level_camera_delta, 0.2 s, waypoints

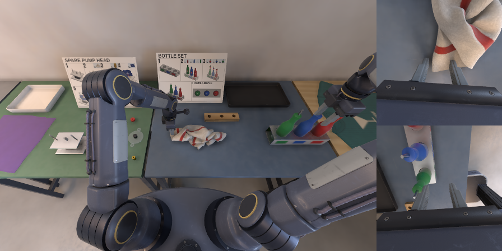R 527 462 358, 0 100 0, 0 0 -100, 42. L -93 716 470, 0 100 0, 9 0 -100, 42. Base. Head 0 55. Camera 733, 0 82 57, 100 0 0

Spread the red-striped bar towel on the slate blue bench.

R500500500500500500500 L500508500500500500500 B500500500 E501500
